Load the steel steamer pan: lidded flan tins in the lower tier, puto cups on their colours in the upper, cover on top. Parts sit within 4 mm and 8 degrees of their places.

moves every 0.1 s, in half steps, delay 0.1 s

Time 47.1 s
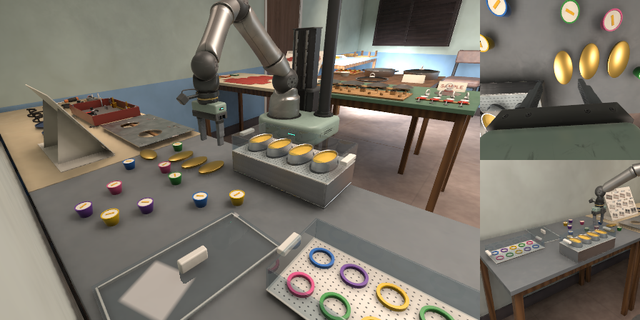C526 R474581442500600500426500567071e497477517

R498558500
R500534500
R500514500
hold
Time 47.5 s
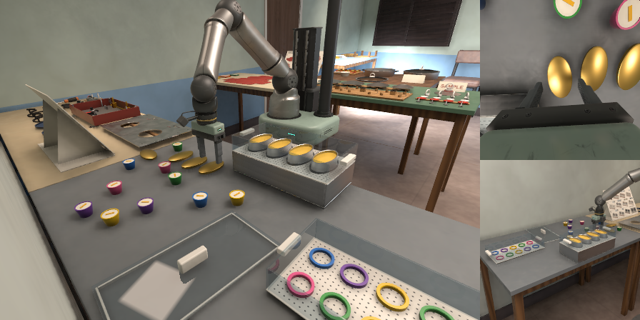C526 R473594443500600500426500567071e492483514

R500500500500498500500
hold
hold
R500512500
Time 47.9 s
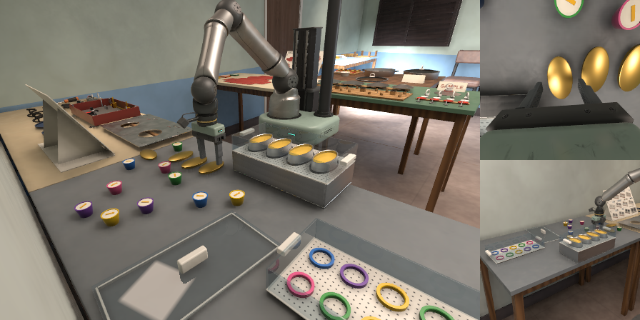C526 R473595443500600500425500566071e491483514

R500524500500502500500
R500528500
R500524500
R500518500
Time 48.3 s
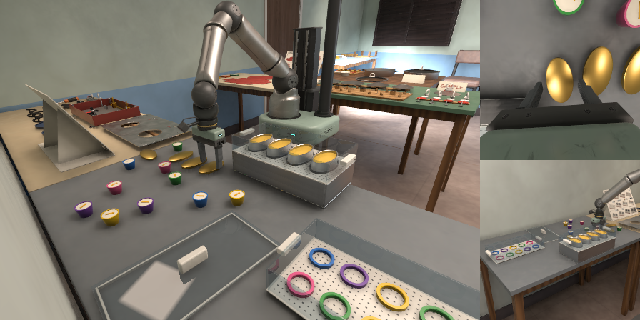C526 R473599443500600500426500567071e490485512

R500512500
R500506500
hold
hold
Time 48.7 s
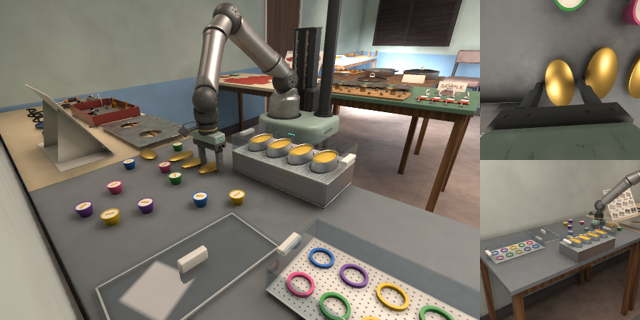C526 R473602443500600500426500567071e490486511

hold
R500500500500500500482
hold
hold
hold
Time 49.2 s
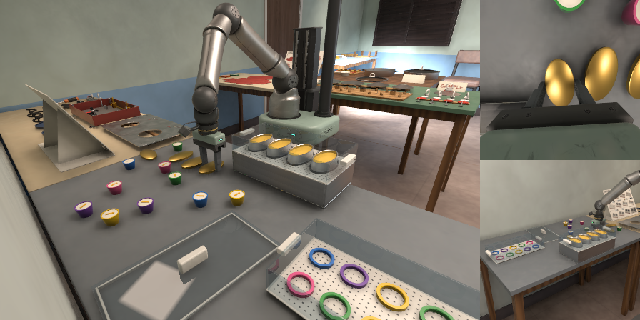C526 R473602443500600500426500567056e490486511

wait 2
R500484500
R500462500
R500430500
R502406500e525460534
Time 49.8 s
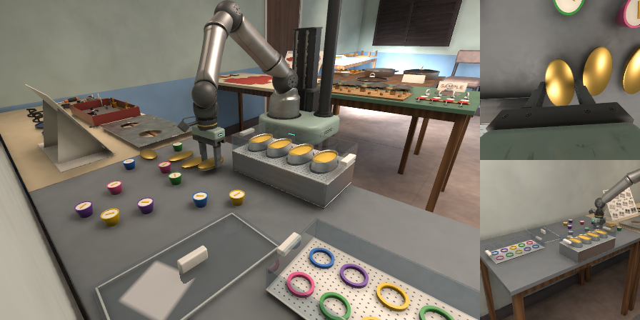C526 R473596443500600500426500567056e491484512

R508390500e532456536
R516388501e539454533
R543398501e551454528
R572414501500502500500e560454524
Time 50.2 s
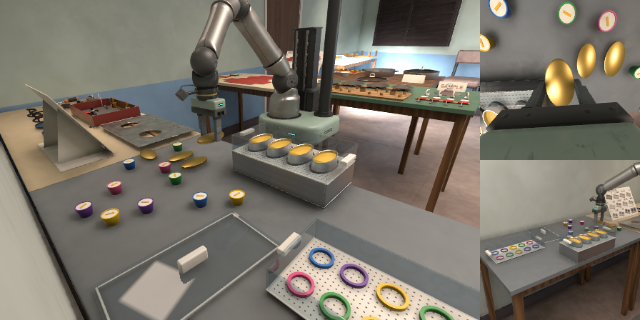C526 R476572443500600499426500567056e498474520

R597446502
R609474504502502500500
R615500503502504498500
R611516504
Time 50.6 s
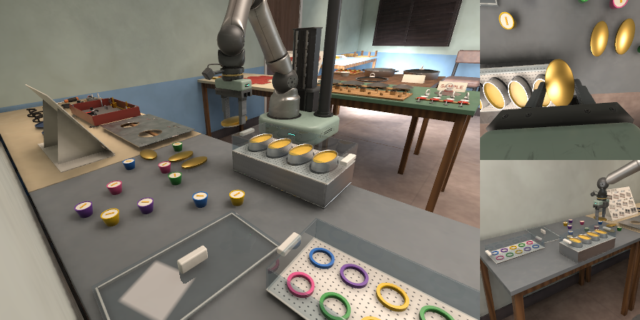C526 R498562444499600500427500568056e512465524

R588534502500502500500
R562546502
R531544500
R508530500
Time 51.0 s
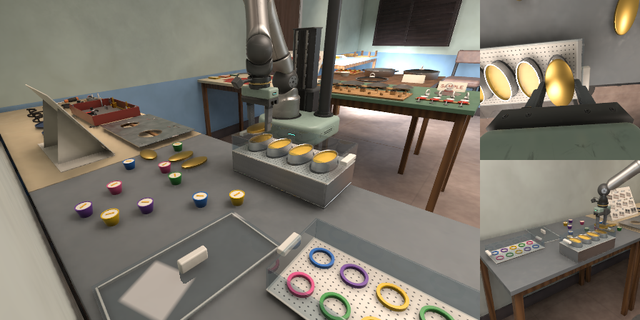C526 R515570445500600500428500569056e519463522

R500514502
R500504500
hold
hold
R498506500
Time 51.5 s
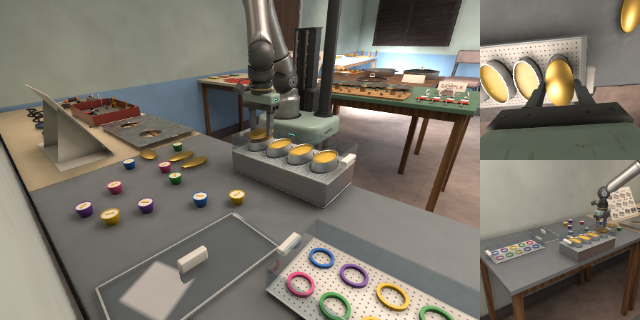C526 R515573445500600500428500569056e518464520

R498512500
R500514500
R500514500
R500512500
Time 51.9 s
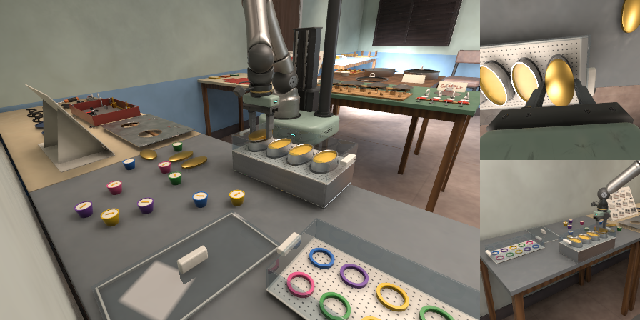C526 R515575445500600500428500569056e517464519

R500510500
hold
hold
R500500500
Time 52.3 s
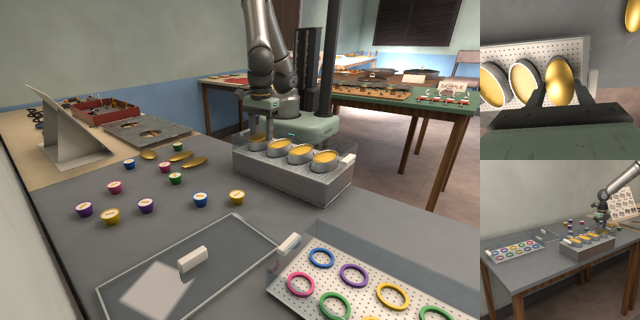C526 R515577445500600499428500569056e516465518

hold
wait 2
R500500500500500500510
R500500500500500500507
hold
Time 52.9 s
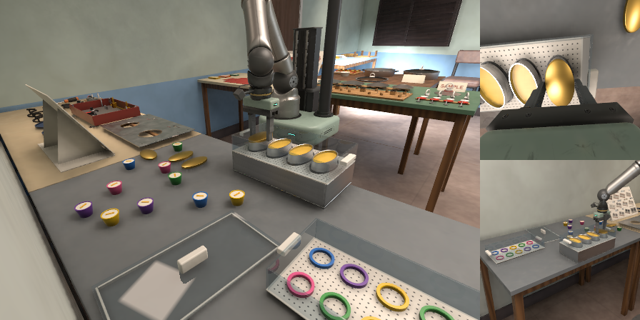C526 R515577445500600500428500569066e516465518

hold
hold
hold
R500482500
R496462501
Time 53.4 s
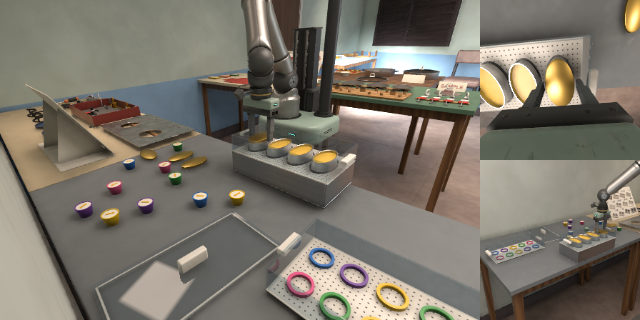C526 R515577445500600500428500569063e516465518

R480434502
R455418507
R421444514
R391486516500500500508
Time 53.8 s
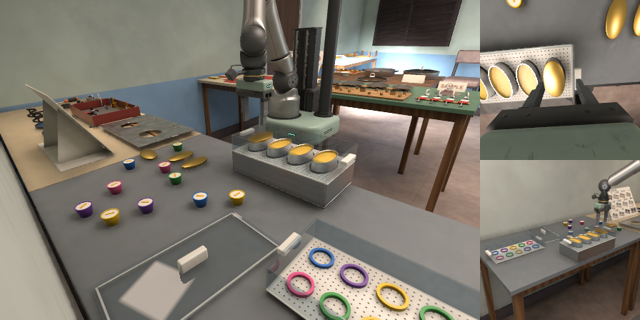C526 R508562446500600499428500569063e520461524

R379524517
R384544520500498500500e430532498
R386556520
R390562519
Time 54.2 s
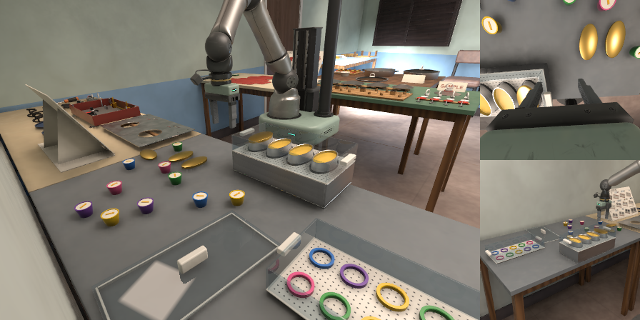C526 R482568450500600500427500569071e509466526

R397570515
R405578516
R429582511500498500500
R455576507
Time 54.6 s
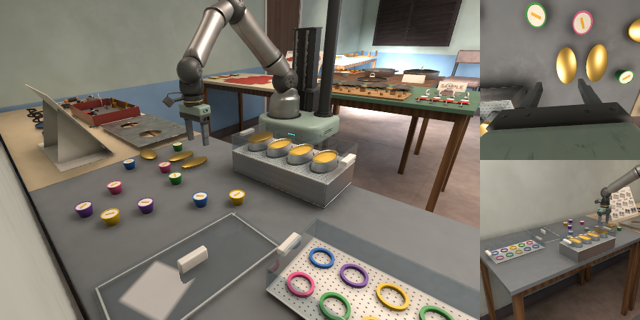C526 R460584453500600500427500568071e494476523

R478558503
R494536501e485518495
R502516500e492508500
hold
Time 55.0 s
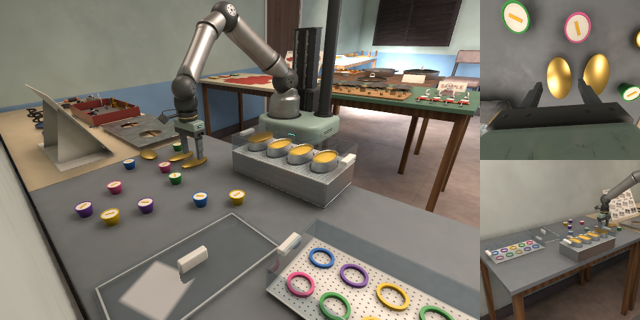C526 R456595454501600500427500568071e487484521

hold
hold
R500512500500504500500
R502522500500508500500
R502526500
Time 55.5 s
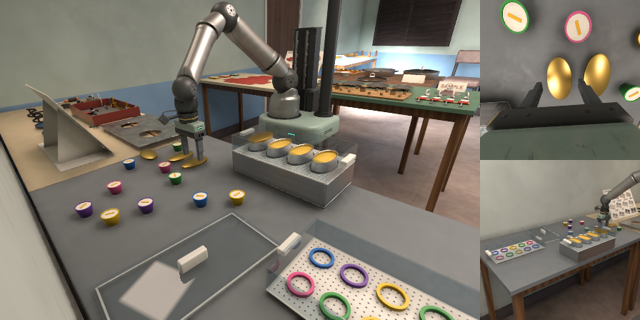C526 R456596454500600500427500569071e486484520

R500524500
R498520500
R500512500
R500506500
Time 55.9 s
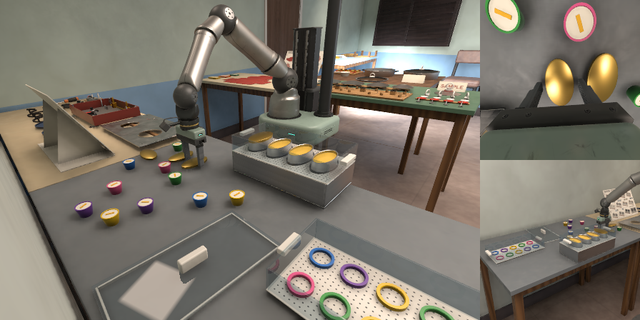C526 R456601454500600500429500570071e485487518

R500502500
hold
hold
R500500500500500500482
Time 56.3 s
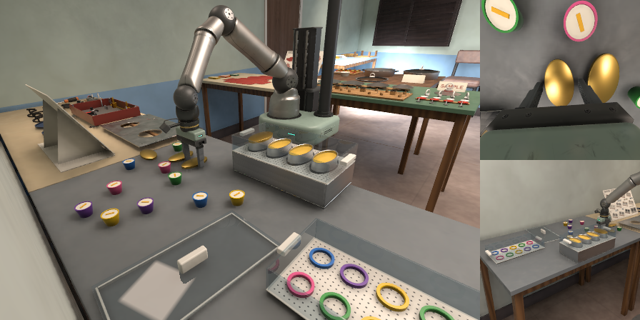C526 R456602454500600500429500570071e485487518

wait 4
R500500500500500500496
hold
hold
R500480500
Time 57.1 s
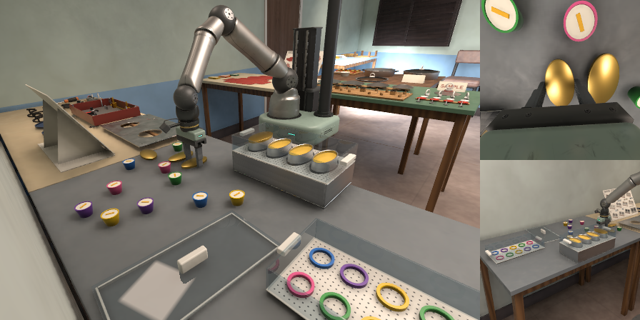C526 R456602454500600500429500570056e485487518

R502456500
R509424496
R519398494
R542390487e550448522
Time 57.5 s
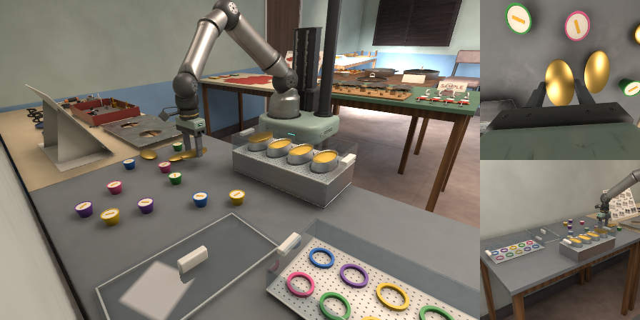C526 R457590453500600500429500570056e488482521

R565398480e557452517
R588418472e560456506
R606438468e558462496
R615460464e553470491
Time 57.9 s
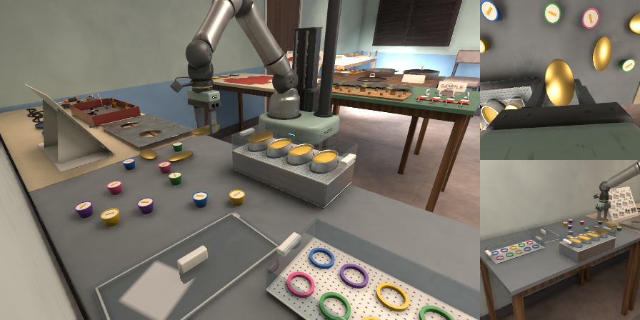C526 R474569448500600499429500570056e501471524

R619476463500498500500e548480486
R621486461
R622494460
R623502462
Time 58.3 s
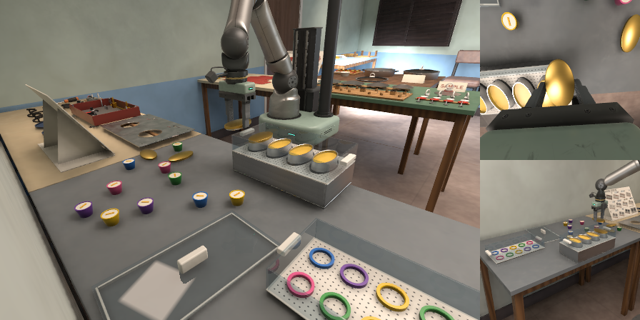C526 R501564440499600500429500570056e512466521

R619510463500498498500
R602524469
R577536476
R544538487
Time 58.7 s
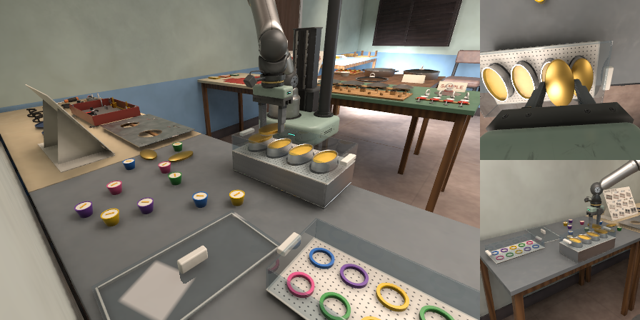C526 R525568433500600500428500569056e519466514

R515530495
R502516498
hold
hold
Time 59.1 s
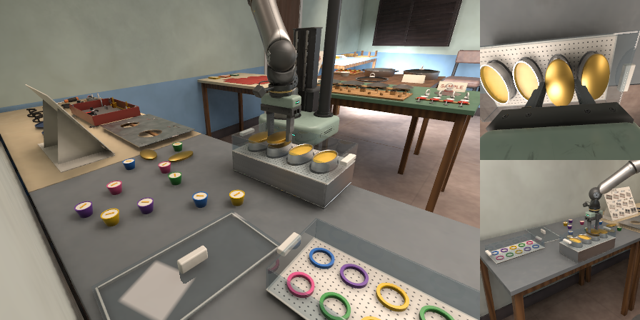C526 R529573432500600500428501569056e519468509

hold
R500506500e491504498
R500514500
R500516500
R500514500
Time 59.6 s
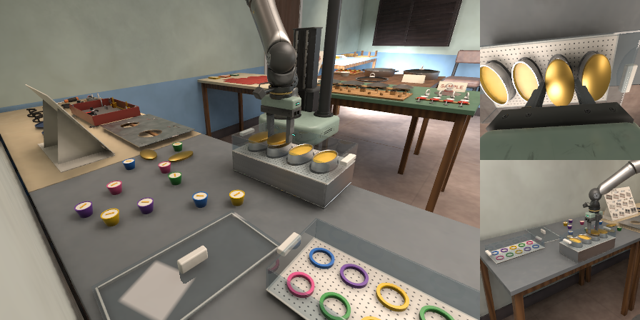C526 R529575432500600500428500569056e518469508

R500512500
R500508502502500500500
R500504502
hold
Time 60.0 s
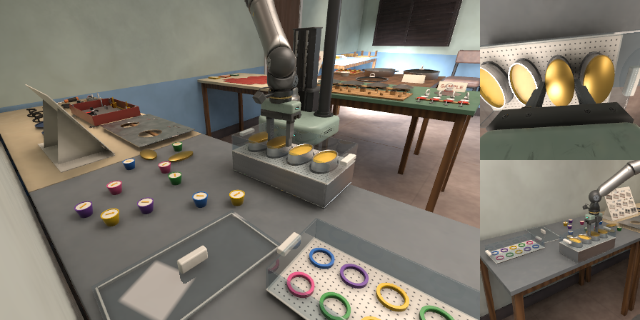C526 R529577432500600500428500569056e518469507

hold
R500500500500500500510
R500500500500500500507
hold
